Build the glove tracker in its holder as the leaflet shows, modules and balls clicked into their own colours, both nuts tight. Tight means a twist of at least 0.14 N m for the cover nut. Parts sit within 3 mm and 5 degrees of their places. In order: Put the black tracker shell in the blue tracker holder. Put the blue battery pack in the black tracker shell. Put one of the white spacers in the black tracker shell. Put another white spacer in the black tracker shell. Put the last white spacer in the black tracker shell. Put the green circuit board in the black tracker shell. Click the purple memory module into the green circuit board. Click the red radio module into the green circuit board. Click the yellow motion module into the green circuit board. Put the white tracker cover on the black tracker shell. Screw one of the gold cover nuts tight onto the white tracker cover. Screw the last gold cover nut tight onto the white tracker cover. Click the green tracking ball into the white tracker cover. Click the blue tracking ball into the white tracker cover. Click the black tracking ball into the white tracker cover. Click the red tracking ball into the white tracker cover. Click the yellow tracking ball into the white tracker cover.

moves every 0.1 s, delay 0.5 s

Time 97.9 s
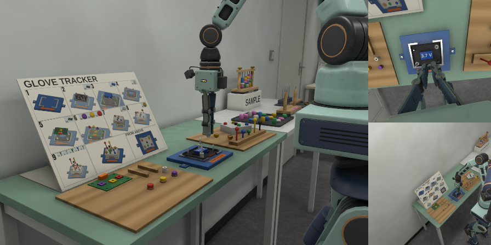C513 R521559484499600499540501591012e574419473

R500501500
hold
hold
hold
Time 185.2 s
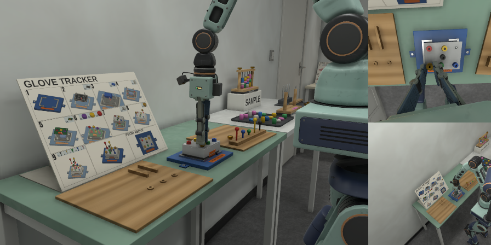C513 R514563472498600501546500589020e558417459

R503501499500558499500
R502501499500560499500
R502501499500560499500
R501501499500559499500
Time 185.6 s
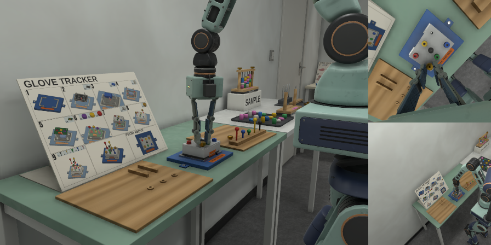C513 R514563473498600501598501520020e554416451

R501501499500558499500
R501501499500559499500e489504487
R500501499500559499500
R500501499500559500500
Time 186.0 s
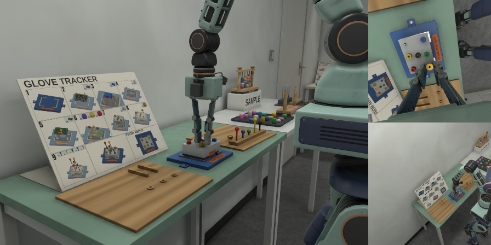C513 R514563473500600501578501437020e550417444

R499501500500550500504
R500501500500538500500
R500501501500527500500
R500501501500518500500
